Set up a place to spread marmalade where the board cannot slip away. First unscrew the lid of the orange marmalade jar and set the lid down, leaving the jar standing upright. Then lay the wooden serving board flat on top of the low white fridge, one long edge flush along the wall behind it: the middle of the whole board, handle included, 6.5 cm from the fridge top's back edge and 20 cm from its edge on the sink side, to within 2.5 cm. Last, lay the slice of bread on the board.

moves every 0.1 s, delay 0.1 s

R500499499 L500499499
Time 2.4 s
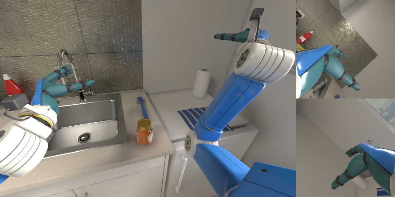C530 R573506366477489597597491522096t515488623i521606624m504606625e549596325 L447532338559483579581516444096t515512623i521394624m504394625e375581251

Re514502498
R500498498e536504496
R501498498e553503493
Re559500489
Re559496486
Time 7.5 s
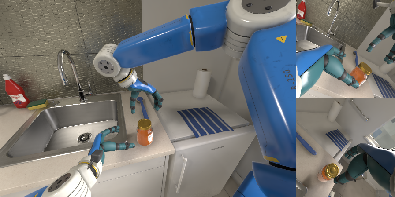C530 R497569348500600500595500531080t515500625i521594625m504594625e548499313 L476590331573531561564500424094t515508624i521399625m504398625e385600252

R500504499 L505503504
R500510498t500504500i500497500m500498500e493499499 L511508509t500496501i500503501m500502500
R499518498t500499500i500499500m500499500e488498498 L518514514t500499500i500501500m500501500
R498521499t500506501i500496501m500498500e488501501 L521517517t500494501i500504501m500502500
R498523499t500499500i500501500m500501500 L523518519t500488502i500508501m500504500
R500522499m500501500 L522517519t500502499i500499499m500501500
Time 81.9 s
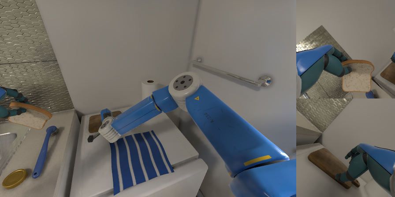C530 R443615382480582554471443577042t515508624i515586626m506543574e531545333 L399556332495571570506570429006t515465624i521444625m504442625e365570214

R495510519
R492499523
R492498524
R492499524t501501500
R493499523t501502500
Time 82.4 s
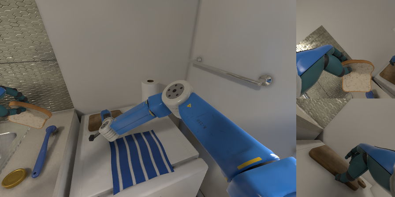C530 R439620391480582554471443576043t515507624i515586626m506543574e526551332 L399555332494571570506570429006t515465624i521444625m504442625e365570214

R494499518e489506497
R496499513
R497498510t500502500
R498499509
R498498509
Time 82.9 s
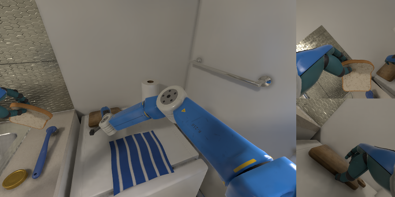C530 R436621399480582554471443577042t515507624i515586626m506543574e523555331 L399556332495571570506570429006t515465624i521444625m504442625e365571214

R499499509t501505501
R499500508t501508501
Rt501511501
Rt501514501
Rt501516501
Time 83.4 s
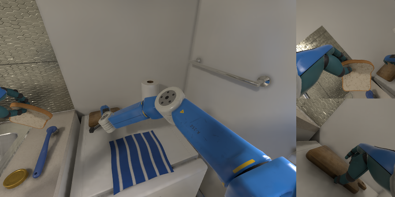C530 R435620402480582553470443577050t514500624i515586626m506543574e521555332 L399556332494571570506571429006t515465624i521444625m504442625e364571215

Rt502518501
Rt502519501
Rt502520500
R501502506502501501500t502521500
Rt503522500
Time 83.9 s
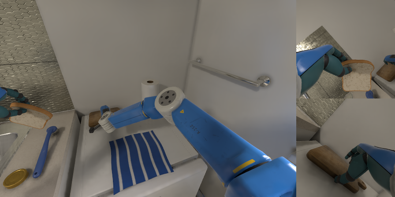C530 R435620402480583552470444577048t514501624i515586626m506543574e521555332 L399556333494571570506571429006t515465624i521444625m504442625e364571215

Rt503523499
Rt503523499
Rt503524499
R500500508t503524499 L500500503
R501497504t504525498 L502500510
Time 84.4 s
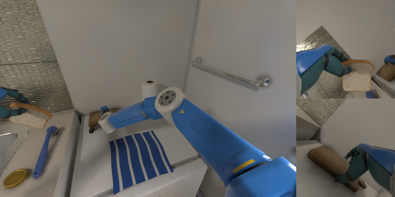C530 R435621401480583552471444578045t514504624i515586626m506543574e521556332 L399556333494571570506571429006t515465624i521444625m504442625e364571215

R503493499t504526498 L506500519
R506487492 L511500530
R509481486t503522498e511480502 L514500536
R516478482 L517499540
R523479480t501503500 L517498540
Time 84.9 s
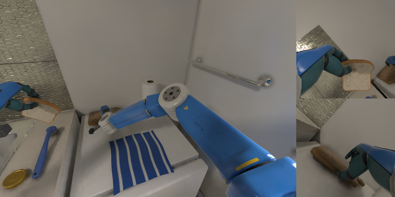C530 R437617397480582553471443577028t517522623i515586626m506543574e525551332 L402556342495571570506570429006t515465624i521444625m504442625e366573227

R532480480502500501500t498485502 L518497540
R538481482t498481502 L518498539
R542483484502500501500t498484501e536480502 L518498540
R542484485e536481500 L517498540501499501500
R542484485501501500500e536482498 L517498540
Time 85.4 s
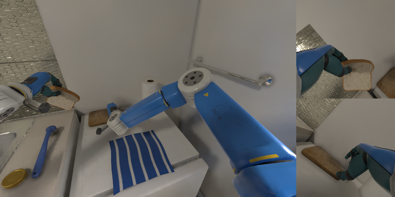C530 R452608388479580556472440575037t516512624i515586626m506543574e540540333 L410555363495571570506570429006t515465624i521444625m504442625e373576249

R542483485502501500500e538484496 L517499540
R542483485502500501500e539485494 L516498540
R542483485e540487492 L516499540
R542483485501500501500e540486489 L516499540
R542484485502501500500 L516499540
